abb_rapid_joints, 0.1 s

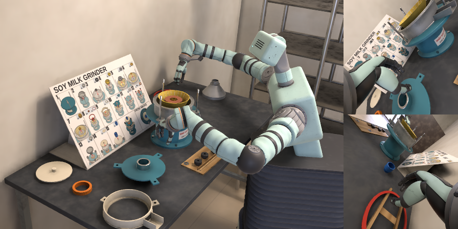R joints 66 79 -26 67 -94 101 82, 613 -418 122, 4 7 -100, 37 92 8, 32, tips 13 19 104, 18 68 105, 4 60 105. L joints 70 84 -36 107 113 -60 9, 605 239 149, 12 -12 -99, -68 71 -17, 34, tips 13 -16 105, 20 -62 105, 6 -63 105. Torso joints 76. Base. Camera 440 1610 978, 9 -88 -46, -99 -13 5
T_ROB_R: MoveAbsJ [66.0,79.1,-26.4,66.5,-94.3,101.1,82.4], vmax, fine, tool0;
T_ROB_R: g_MoveTo 32.2;
T_ROB_R: Set_thumb [12.9,19.1,104.3];
T_ROB_R: Set_index [17.5,68.1,105.0];
T_ROB_R: Set_middle [3.5,59.7,105.1];
T_ROB_L: MoveAbsJ [70.4,83.9,-36.4,107.0,113.4,-60.3,9.4], vmax, fine, tool0;
T_ROB_L: g_MoveTo 34.2;
T_ROB_L: Set_thumb [12.6,-15.7,104.5];
T_ROB_L: Set_index [20.2,-62.5,105.2];
T_ROB_L: Set_middle [5.5,-62.6,105.2];
Set_torso [75.7];
Set_base [0.0,0.0,0.0];

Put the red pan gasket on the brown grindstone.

T_ROB_R: MoveAbsJ [61.0,78.8,-24.8,60.3,-92.8,96.0,82.0], vmax, fine, tool0;
T_ROB_R: g_MoveTo 25.1;
T_ROB_R: Set_thumb [13.4,27.6,102.8];
T_ROB_R: Set_index [17.5,64.2,105.1];
T_ROB_R: Set_middle [3.5,56.7,104.6];
T_ROB_L: MoveAbsJ [70.5,83.9,-36.4,107.0,113.4,-60.4,9.5], vmax, fine, tool0;
T_ROB_L: g_MoveTo 34.0;
T_ROB_L: Set_thumb [13.1,-15.1,104.4];
T_ROB_L: Set_index [20.0,-62.8,105.3];
T_ROB_L: Set_middle [5.6,-63.2,105.3];
